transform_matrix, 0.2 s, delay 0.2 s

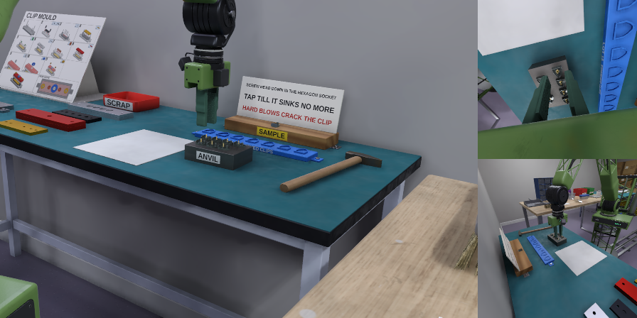R 808 -94 69, 0 0 -100, 97 -25 0, 27. Camera -232 -471 338, 92 26 -30, 29 -96 5
matrix: 0.250 0.968 -0.001 0.808 0.968 -0.250 0.002 -0.094 0.001 -0.001 -1.000 0.069; gripper: 0.027

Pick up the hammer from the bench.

matrix: 0.261 0.965 -0.002 0.807 0.965 -0.261 0.002 -0.104 0.001 -0.002 -1.000 0.068
